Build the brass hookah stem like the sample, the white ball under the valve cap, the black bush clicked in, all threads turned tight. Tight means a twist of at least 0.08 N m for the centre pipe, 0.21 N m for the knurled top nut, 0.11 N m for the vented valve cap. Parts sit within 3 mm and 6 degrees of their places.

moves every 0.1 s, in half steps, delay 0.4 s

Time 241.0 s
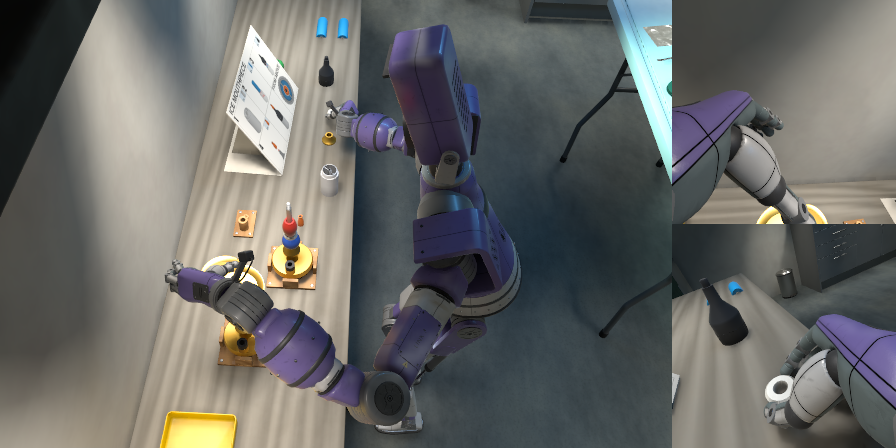C554 R503882648445567550567500574021t516521624i516571625m506543571r490540563e567827560 L440766413497564576600500505096t515512623i521394624m504394625r487393622e525773349

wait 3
R499478496
R496456488500496500500e535492509
R481444462500484500500e552492505
R466454430500470500500t501503500i500497500r500500501e557494499
R452456405500462500500t501504500i500496500e560494492
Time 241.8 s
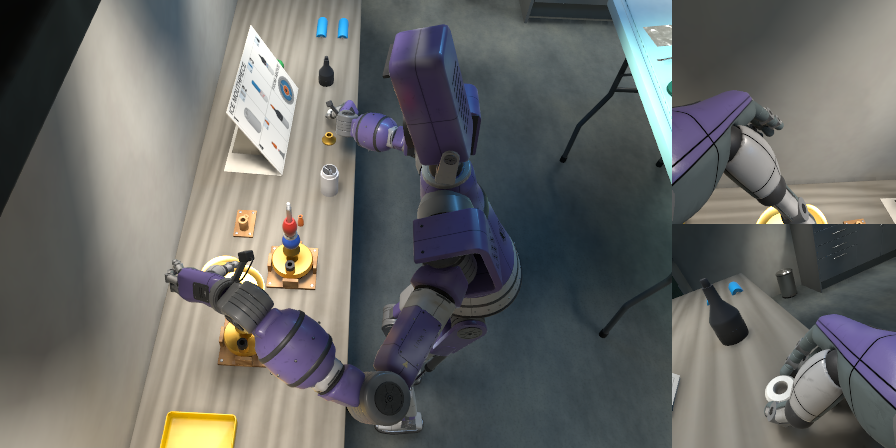C554 R503882648445567550567500574020t516522624i515570625m506544567r490541559e567827560 L440766413497564576600500505096t515512623i521394624m504394625r487393622e525773349

R448458396500456500500t501505500e553490497
R447458392500454500500t501506499i501494499e548486503
R446456390500454500500i501493499m500501500e539482508
R443456390500454500500r500500499e528480514
R441454391500452500500e517478519
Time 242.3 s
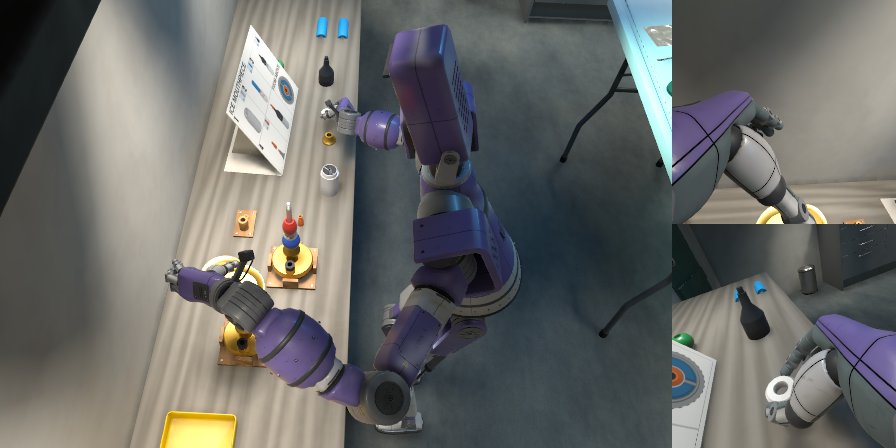C554 R497870635437567540554500584020t515522624i515570625m506543567r490541559e579825561 L440766413496564576600500505096t515512623i521394624m504394625r487393622e525773349

R443458390500452500500e508476524
R443456390498454501500e499474528
R441456391498454501500e489474531
R441456391500452500500e478474534
R440454390500452500500e468474537
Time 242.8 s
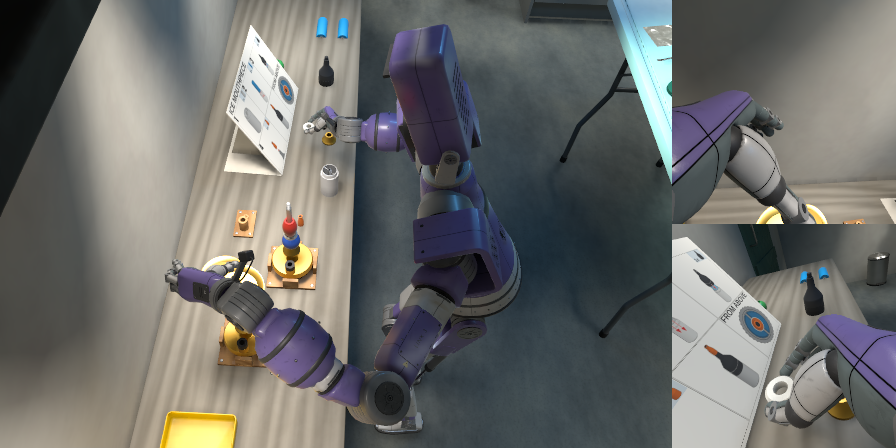C554 R483859606427567513517500599020t516522624i515569626m506544567r490541559e587821563 L440766413497564576600500505096t515512623i521394624m504394625r487393622e525773349

R441456391498454501500e457474536
R440456392498454501500e448474535
R439454391500452500500e439474532
R440456392500454500500e430476527
R440456392498454501500e423480519
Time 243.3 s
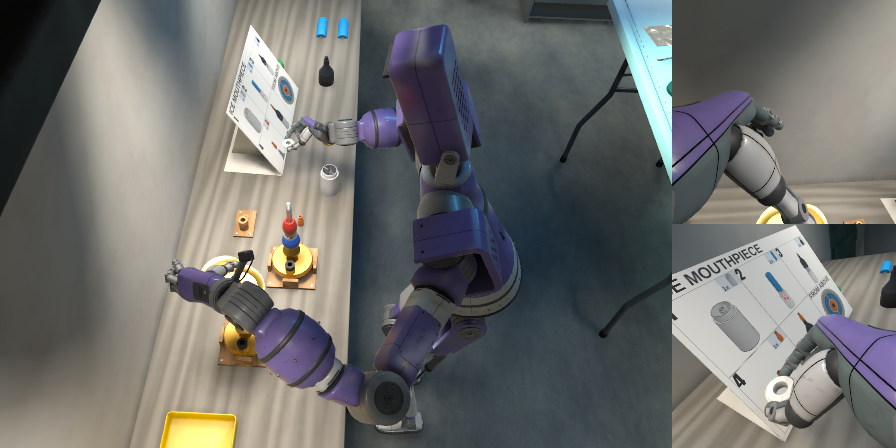C554 R468848577428567483476500597020t516522624i515569626m506544567r490541559e583815571 L440766413497564576600500505096t515512623i521394624m504394625r487393622e525774349

R440454392498454501500e419486509
R442458398500456500500e418490502
R452464418500464500500e429494497
R465474441498474501500e448496495
R480486467498486501500e471498495
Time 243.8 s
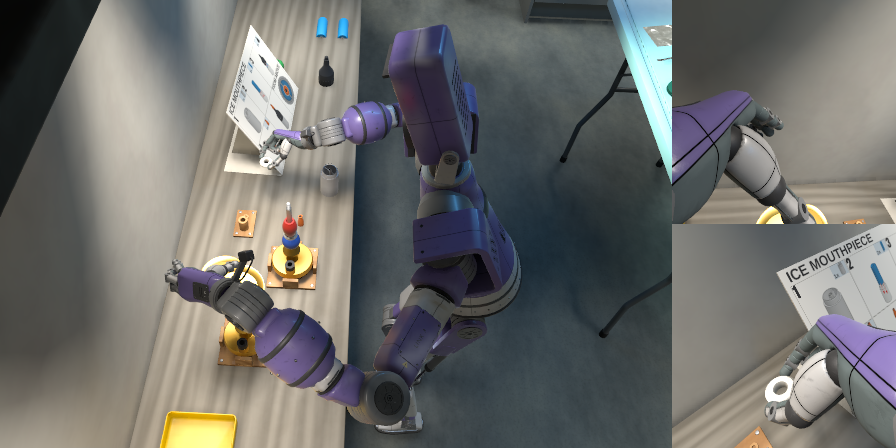C554 R454837547440567456440500580020t516522624i515569626m506544567r490541559e567810577 L440766413496564576600500505096t515512623i521394624m504394625r487393622e525773349

Ri500494499
R499498498t500505500i500495499r500500501
Rm500500501
hold
Rt501505499r500500501 B500495500
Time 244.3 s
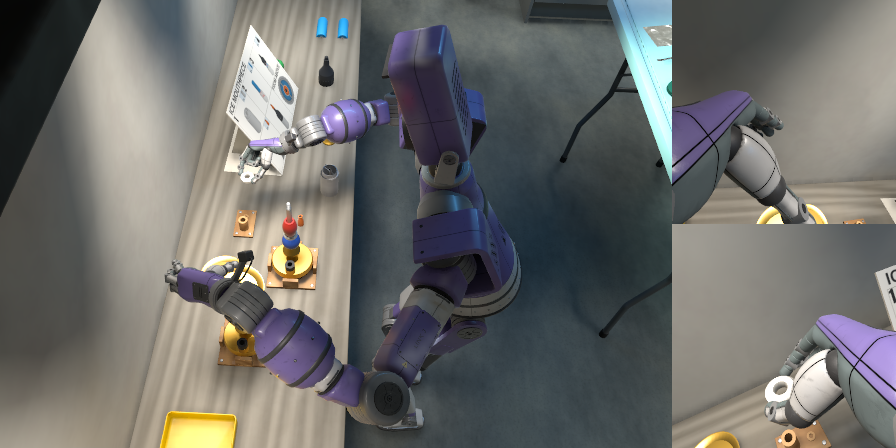C554 R444829528454567441421500561020t516522624i515569626m506544567r490541559e552809576 L440766413497564576600500505096t515512623i521394624m504394625r487393622e525774349

B500488500
B499479500
B499472500
B499469500
B499470500
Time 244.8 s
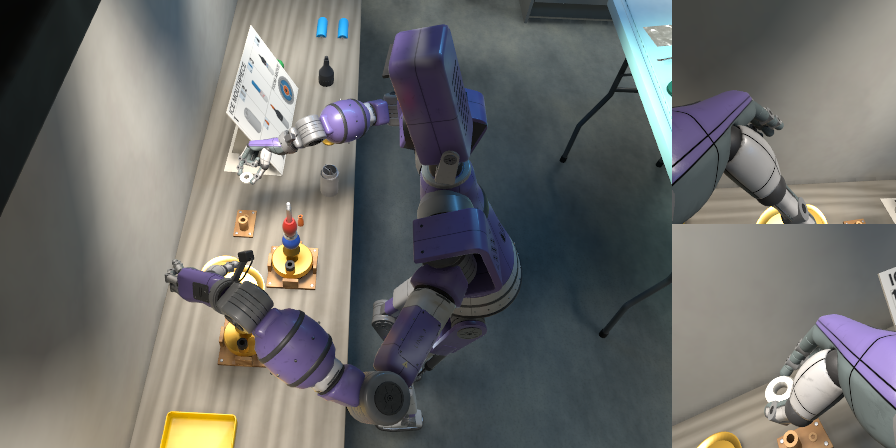C554 R444829528454567441421500561020t515522625i515570626m506544567r490541560e552809577 L440766413497564577600500505096t515512623i521394624m504394625r487393622e525773350

B499475500
B500482500
B500492500
hold
hold
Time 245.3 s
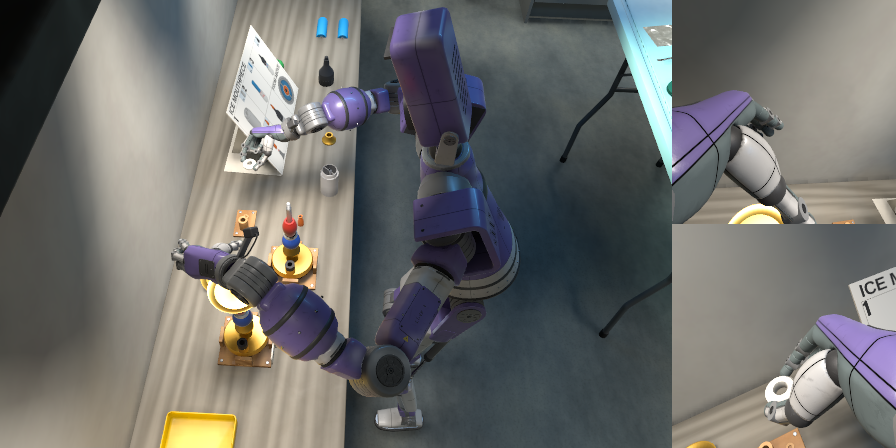C554 R445829542454566441421500561020t516522625i515570626m506544567r490541560e553809590 L441766427497564576600500505096t515512623i521394624m504394625r487393622e526773363

hold
hold
hold
hold
hold
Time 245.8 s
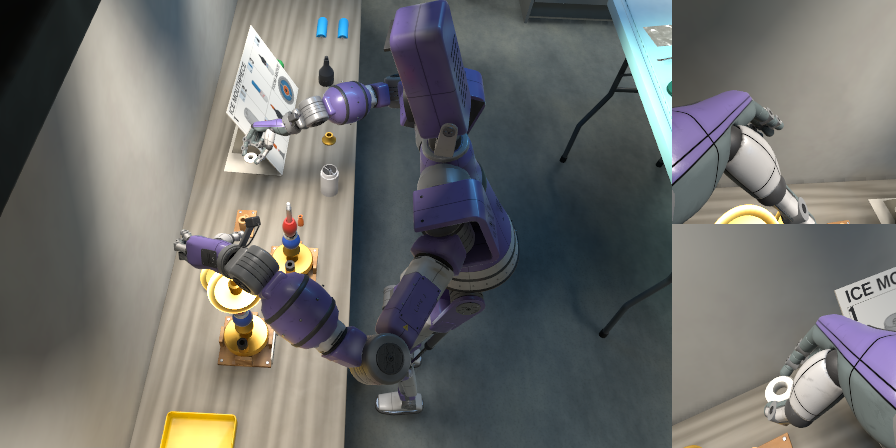C554 R445829546454567441421500561020t516522625i515570626m506544567r490541560e553809594 L441766431497564577600500505096t515512623i521394624m504394625r487393622e526773368

hold
Rt499505499m500500501
hold
R504496492500494500500
R512484473500482500500
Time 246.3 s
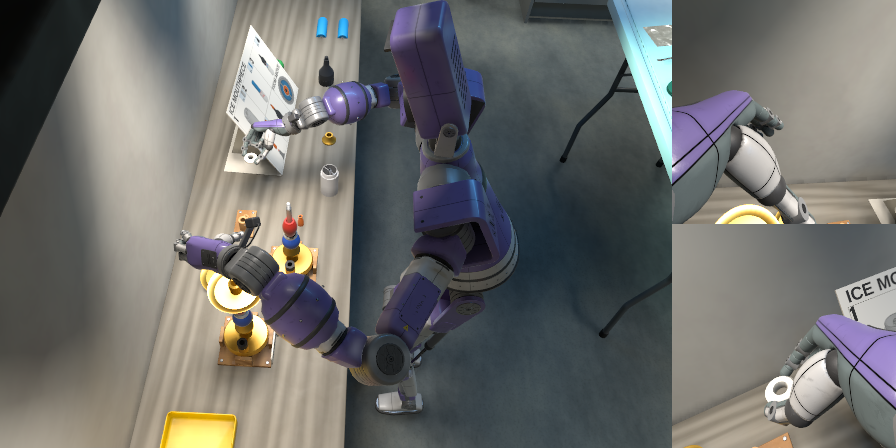C554 R445829546454567441421500561020t516522625i515570626m506544567r490541560e553809594 L441766431497564576600500505096t515512623i521394624m504394625r487393622e526773368

R523470452500466500500
R533458432500450500500
R541450415500440500500
R543444409500434500500
R546440402500430500500
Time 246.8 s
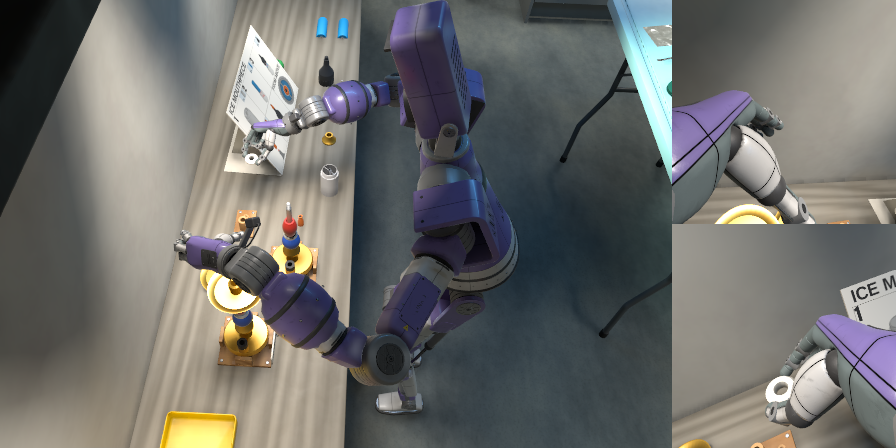C554 R446828544458566438418500557020t515522624i515570626m506544568r490541560e553807595 L441766431497564576600500505096t515512623i521394624m504394625r487393622e526773368

R543442401500432500500
R544442400499432498500t502506499i501494499
R542446404499434498500i501493498m500500499
R537452416500444500500r500500499
R527464436500456500500
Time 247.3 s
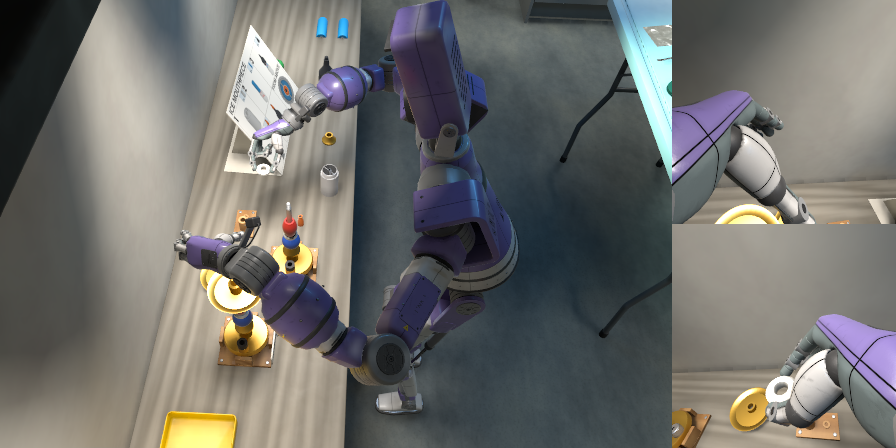C554 R457816522493567426400499510020t515522624i515570626m506544568r490541560e546796600 L441766431497564576600500505096t515512623i521394624m504394625r487393622e526773368

R520476457500470500500t500505499i501496499
R510488480
Rm500500501r500500501
hold
hold
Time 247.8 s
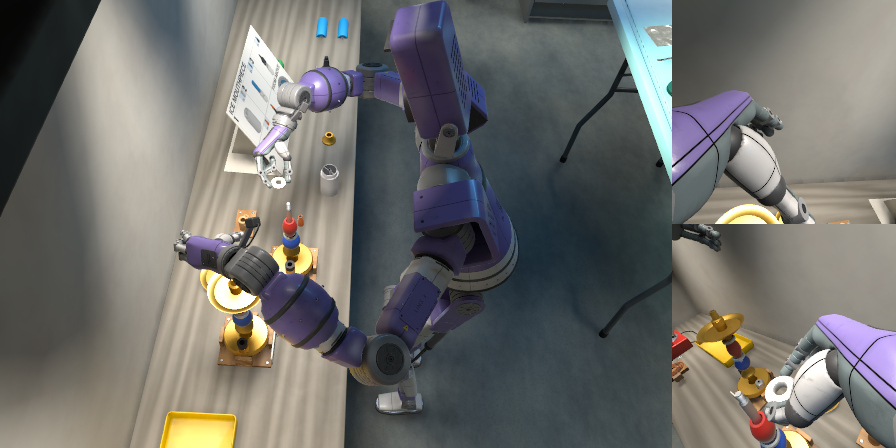C554 R469803501530567432409500459020t516522624i515569625m506544567r490541560e529798591 L441766431497564576600500505096t515512623i521394624m504394625r487393622e526773368

R510502477
R520506454500500497500
R523508444
R517512454502500499500
R511520471
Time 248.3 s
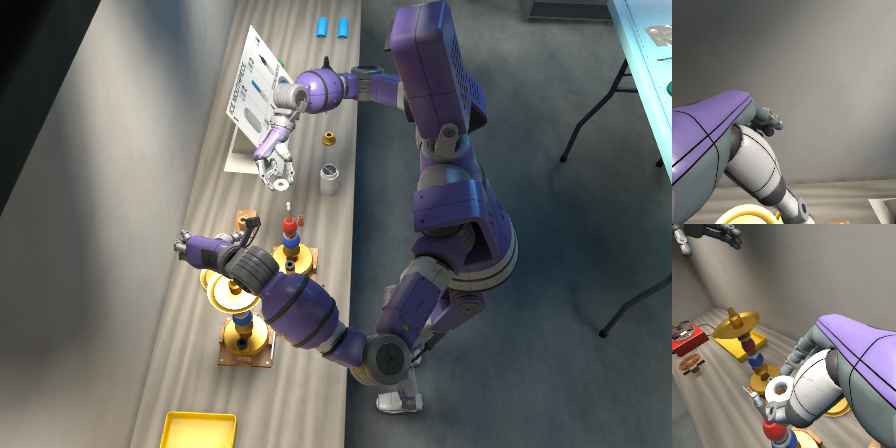C554 R470802498534567434411500454020t515522624i516570625m506544568r490541560e526798589 L441766431497564576600500505096t515512623i521394624m504394625r487393622e526773368

R504528489502500499500
R502532499
R500534500
R500542500
R500550500
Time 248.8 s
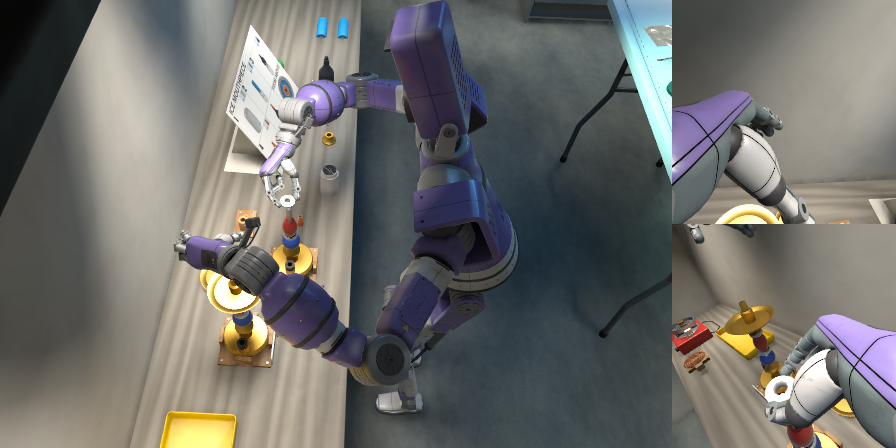C554 R475805487535567435411502454020t515522624i516570625m506544568r490541560e523801585 L441766431497564576600500505096t515512623i521394624m504394625r487393622e526773368

R501562502
R500562500
R500542500
hold
hold
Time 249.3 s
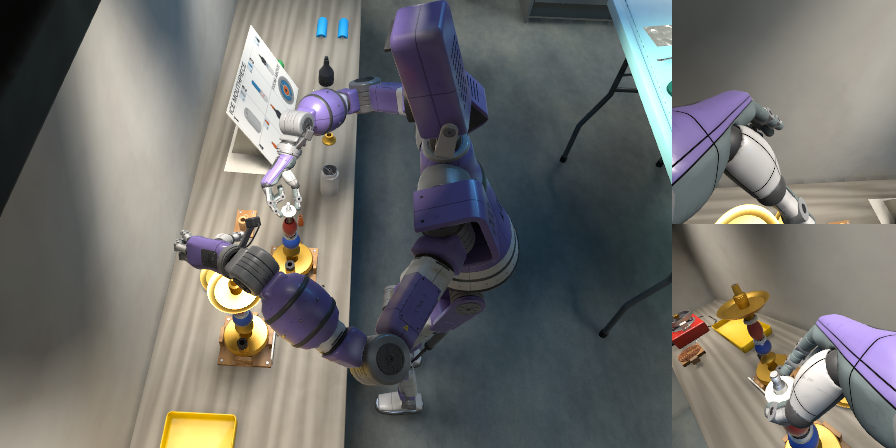C554 R475816487536567435411502454020t515522624i516569625m506544568r490541560e526805584 L441766431497564576600500505096t515512623i521394624m504394625r487393622e526773368

hold
Rt501504500i500497500
Rt500501500i500499500
Rt500499500i500501500
R498500504t499499500i500501500
R488490524t499498500i500502500
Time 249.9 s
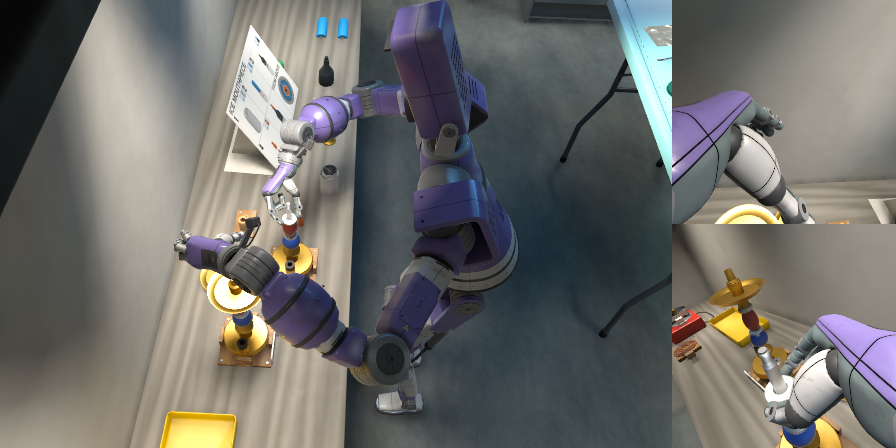C554 R475823487536567435411502454020t516522624i516569625m506544568r490541560e529808584 L441766431497564576600500505096t515512623i521394624m504394625r487393622e526773368

R478480550t500497500i500503500
R482484575497508500500t500494500i500506500m500500501r500500501
R500502588496516498500t500491500i500510500m500500503r500499503
R519522604493526498500m500500505r500499504
R534536616493532498500r500499504
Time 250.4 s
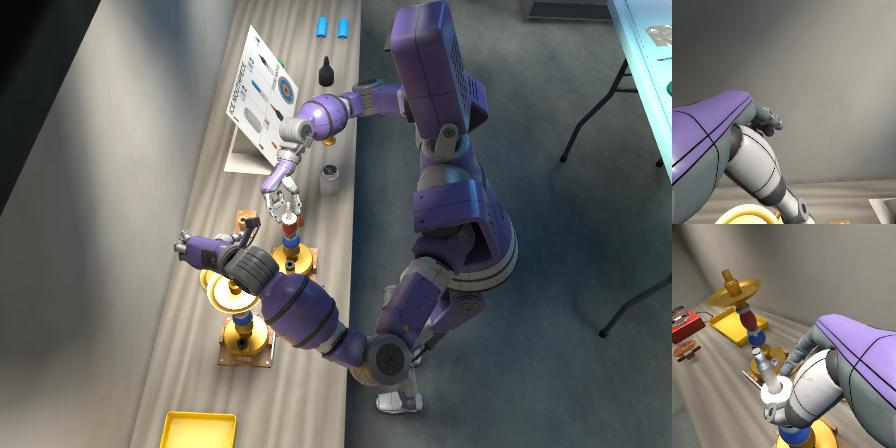C554 R473822491536567435411502454023t516520625i516571625m506544568r490541560e529807585 L441766431497564577600500505096t515512623i521394624m504394625r487393622e526773368

R540542618492536499500i500502500m500500503e619430570
R538540612492534499500m500500502r500500502
R533536598493530498500
R526530576496522498500
R523524563494518499500e536440518
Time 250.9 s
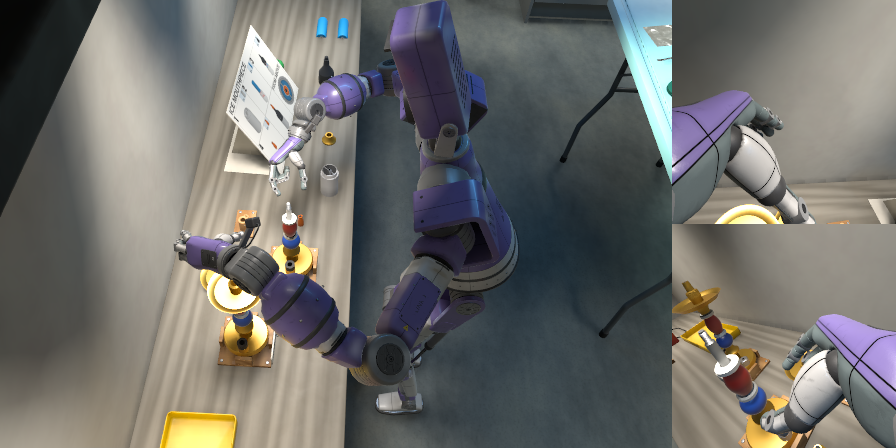C554 R476825516523564426404502472037t515511625i515582625m506544573r490540565e547799598 L441766431497564577600500505096t515512623i521394624m504394625r487393622e526773368

R521524560494518499500e531446514
R519522554497518500500e529464508
R517520542497514500500e531492501
R516516541497512500500e540510497
R516516543497512500500e550524492
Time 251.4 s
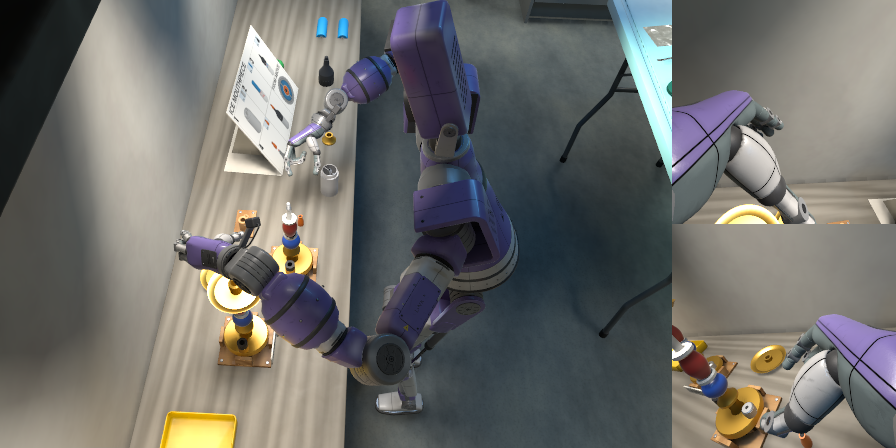C554 R482833537505559419400501494038t516510624i515582625m506544574r490540566e565781608 L441766431497564577600500505096t515512623i521394624m504394625r487393622e527773368

R518518547497514500500
R525528569496522501500
R536540596494530502500
R541548609493534500500e594556455
R542550614494536502500e583562447
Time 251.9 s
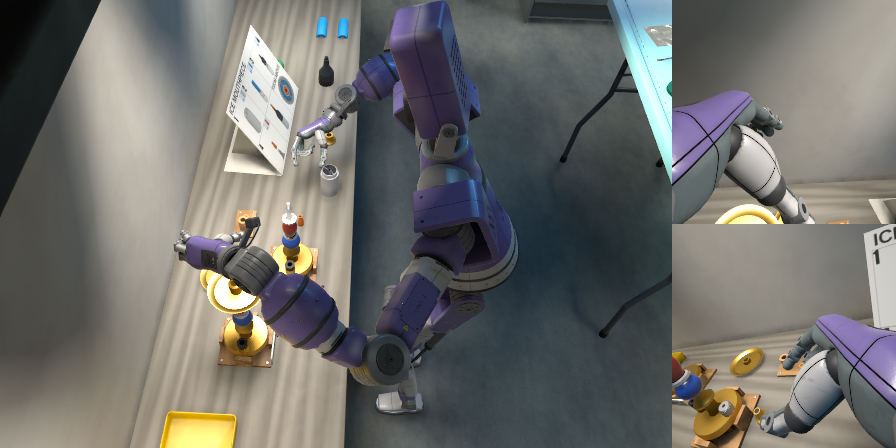C554 R486837549495557418400501507038t516510624i515582625m506544574r490540566e575779608 L441766431497564577600500505096t515512623i521394624m504394625r487393622e526774368

R540550611494536502500
R540554611494536502500
R539552609495536504500
R539554609495536504500
R539556609495536504500
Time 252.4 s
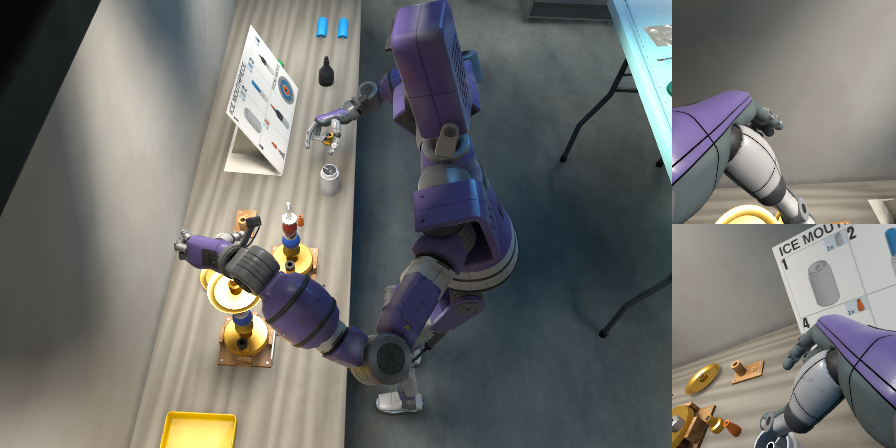C554 R494848574472553420406501534038t516510624i515582625m506544574r490540566e596792599 L441766431496564577600500505096t515512623i521394624m504394625r487393622e527773368

R537554608495534504500
R537554603495534504500
R536552599498534504500
R531546582498530504500
R523534563498522501500e469534483
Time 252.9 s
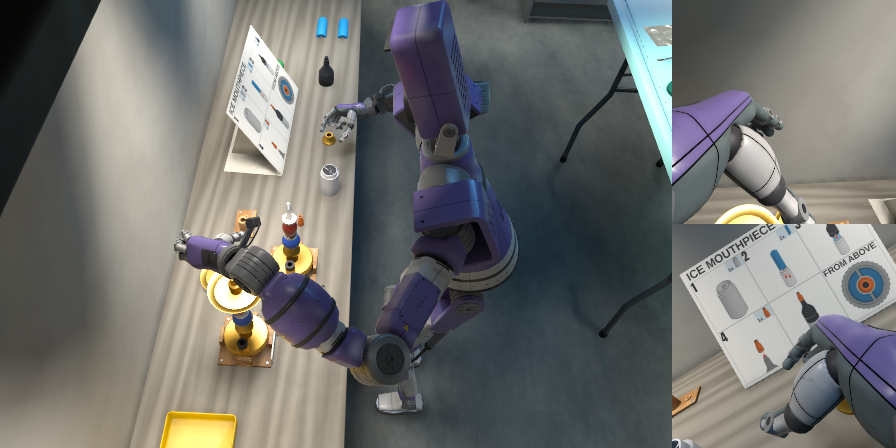C554 R503861603446548431421501562038t516510624i515582625m506544574r490540566e604807586 L441766431497564576600500505096t515512623i521394624m504394625r487393622e526773368

R511520534498512501500
hold
hold
R500498500
R499500498t499502500i499498500
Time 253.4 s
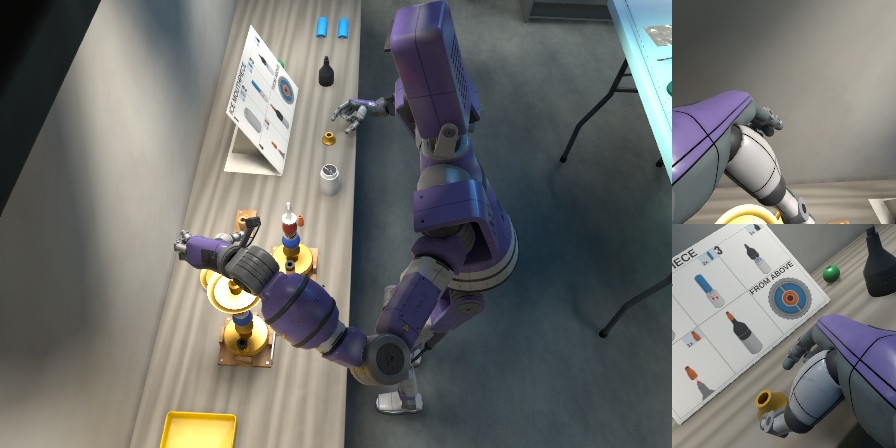C554 R510872625430544444438501579038t516510624i515582625m506544574r490540566e597818580 L441766431496564576600500505096t515512623i521394624m504394625r487393622e526773368

R484506489502500499500t499505500i499495500
R470516478i500495500
R465518474t500504500i500495500
R470518475t500504500i500495500
R473518478t500504500i500495500
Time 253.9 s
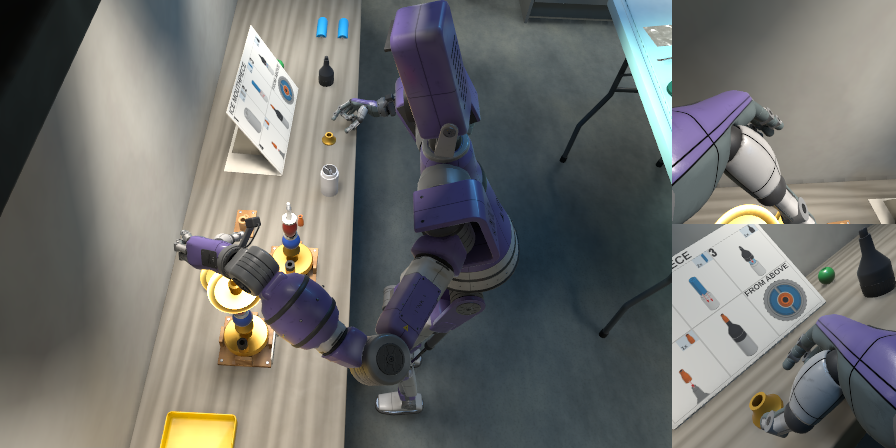C554 R510873625429544445439500579037t515511624i515581625m506544574r490540566e596819579 L441766431497564576600500505096t515512623i521394624m504394625r487393622e526773368

R475518481t500504500i500495500
R483510488t500504500i500495500
Rt500504500i500495500
Rt500505500i500495500
Rt500505500i500495500
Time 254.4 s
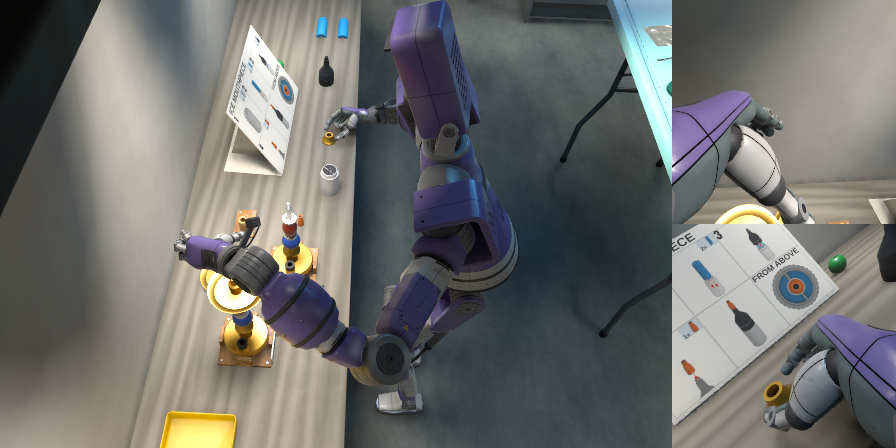C554 R502877619429544445439500579026t515518625i515573625m506544574r490540566e593823577 L441766431497564576600500505096t515512623i521394624m504394625r487393622e526773368

Rt500505500i500495500
Rt500505500i500495500
Rt500502499i500498499
R500502500t501506498i501494498m500500499r500500499
Rt500509498i501492498m500500497r500500497
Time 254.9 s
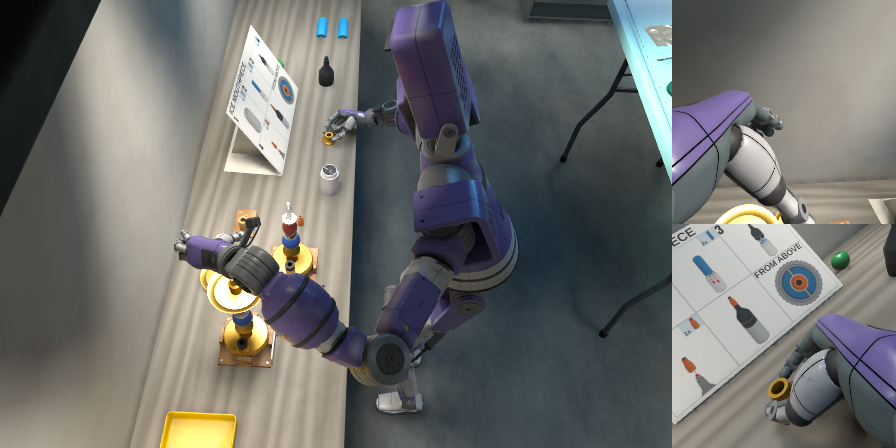C554 R500878618429544445439500579017t515524625i515567625m506544574r490540566e592824576 L441766431497564576600500505096t515512623i521394624m504394625r487393622e526773368

Ri501492498
R500500500m500500497r500500497
Rt500509498i501492498m500500497r500500497
R500498500m500500497
R500480500t500510498i501491498m500500497r500500497
R500456497494500502500m500500497r500501497
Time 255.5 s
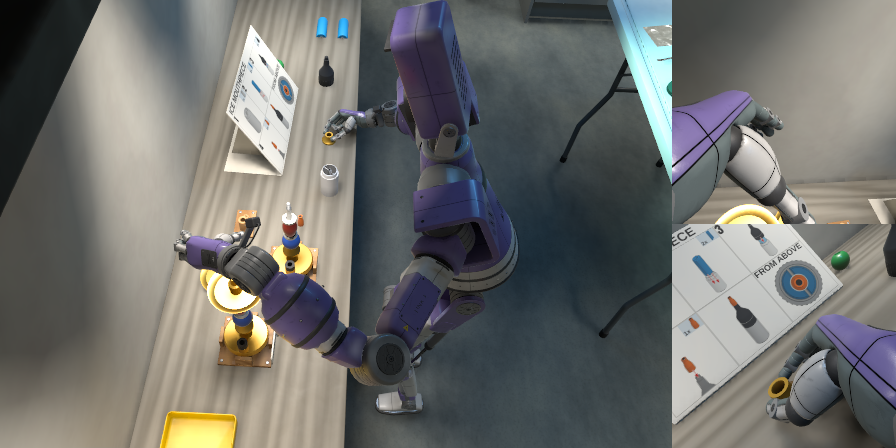C554 R500878618429544445439500579014t515525624i515565625m506544572r490540564e592824576 L441766431497564576600500505096t515512623i521394624m504394625r487393622e526773368

R500448490476494508500t501510498i501491498m500500497
R503452480457488513500t501507498i501494498m500500497r500501497
R502452470440484514500t501507498i501494498m500500497
R504452462432482510500t499496502i499504502m500500509r500499508e491494512
R504460462440484504500t499496503i499505503e492500503
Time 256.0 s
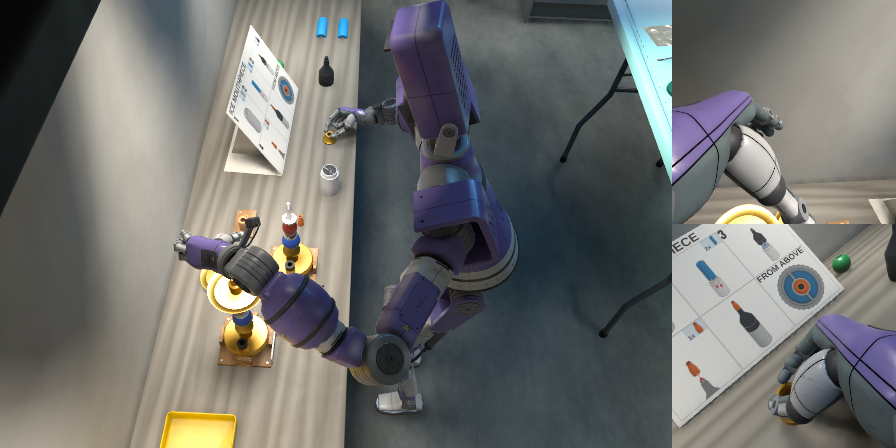C554 R500874617429543444439501579004t515532623i516558624m507544567r490541559e595822577 L441766431497564576600500505096t515512623i521394624m504394625r487393622e526773368

R501478479467490500500t499497503i499504503
R500492493t500502501i500499501
Rt500505500i500496500
Rt500506500i500495500
R502502503503502500500t500497500i500504500
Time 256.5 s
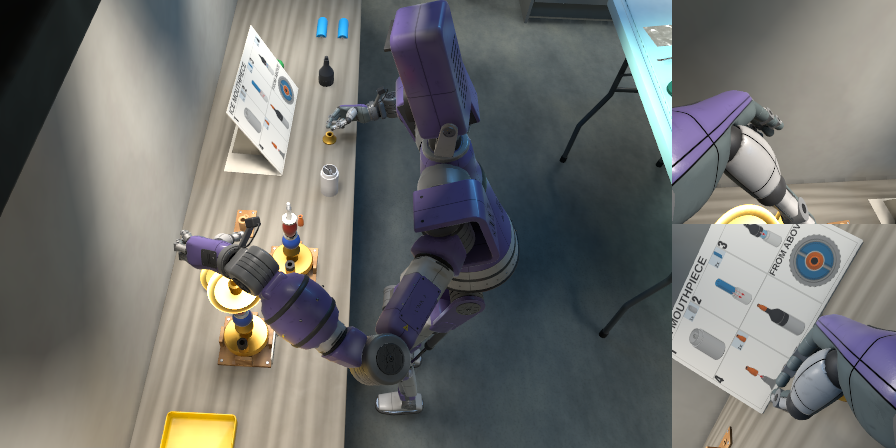C554 R502861609435505424429531563000t515535623i516557624m507543572r490540563e594820580 L441766431497564576600500505096t515512623i521394624m504394625r487393622e527773368

R508506514514506499500t500489500i499511500
R518514527528510496500t500483500i499517500
R526524543540512497500t500481500i499519500
R529534551549514495500t500483500i500517500
R527538552550514492500i500511500
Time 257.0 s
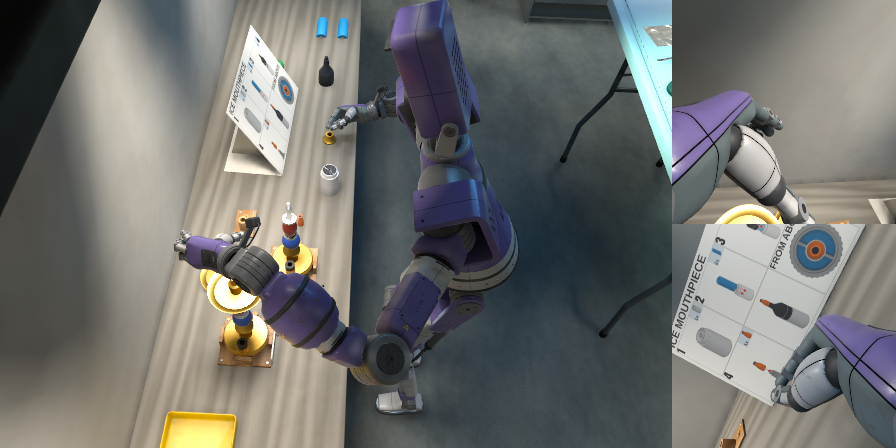C554 R502860608436502423428534561000t515539625i516554626m507544574r490540566e594820580 L441766431497564576600500505096t515512623i521394624m504394625r487393622e527773368

R527536548544510491500
R521530540535508493500
R514520527526504495500t500499500
R507510515
hold
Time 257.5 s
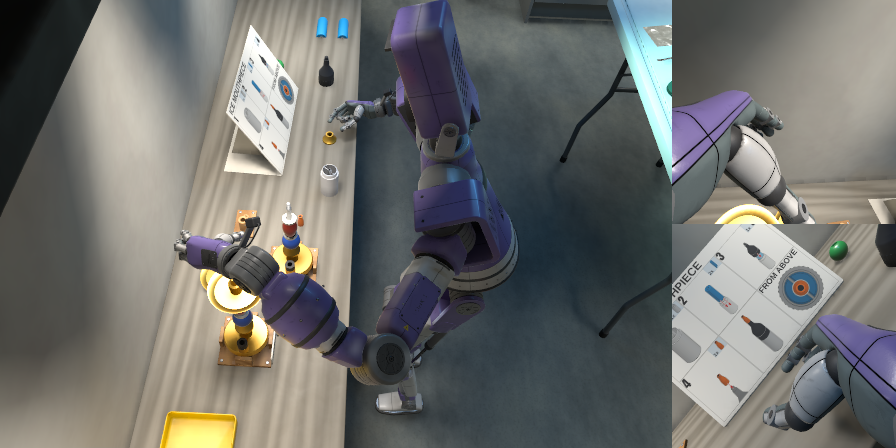C554 R507867619429529436436512576032t515515625i515579626m507544574r490540566e596821578 L441766431497564576600500505096t515512623i521394624m504394625r487393622e527773368

hold
hold
R483510488502502499500t500504500i500497500
R469520476t500505500i500495500
R464524472t500505500
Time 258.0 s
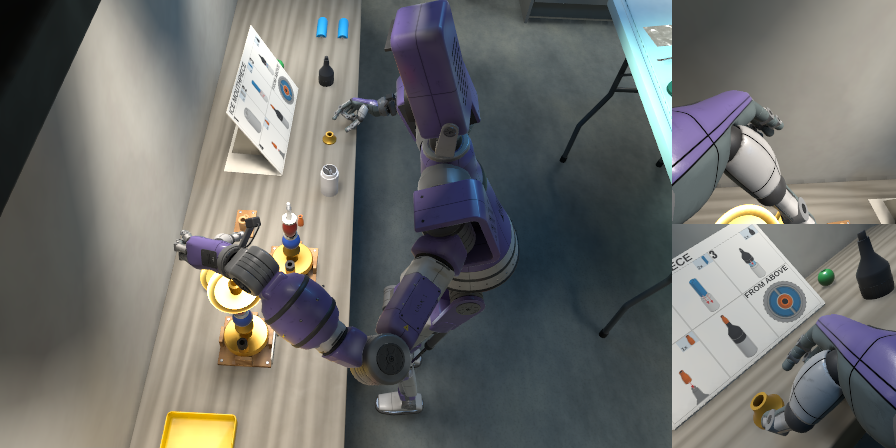C554 R510872626429543445439500579035t515512625i515581626m507544574r490540566e595822577 L441766431497564576600500505096t515512623i521394624m504394625r487393622e527773368

R469522476t500504500i500495500
R471518479t500504500i500494500e488508497
R474516480t500504500i500494500
R483510488t500504500i500494500
Rt500505500i500494500
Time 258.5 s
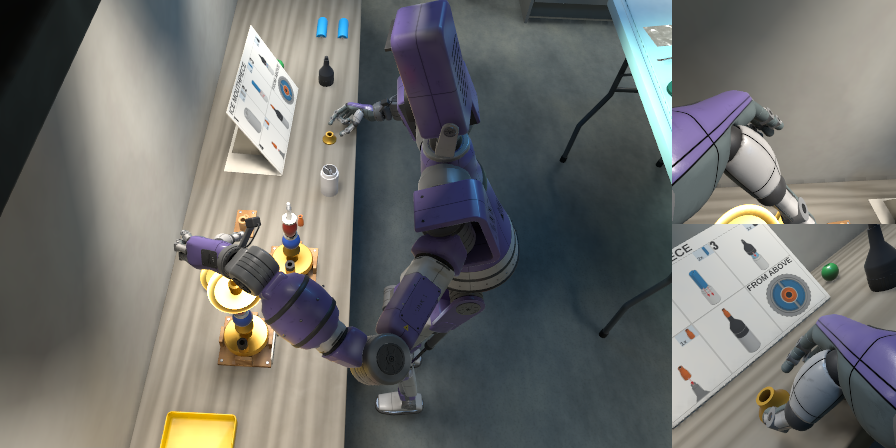C554 R506875622428544446440499580029t515516625i515577626m507544574r490540566e593824575 L441766431497564576600500505096t515512623i521394624m504394625r487393622e527773368

Rt500505500i500494500
Rt500505500i500494500
Rt500502500i500494500
Rt500505499i500494498m500500499
Rt500510498i501490497m500500497r500500497
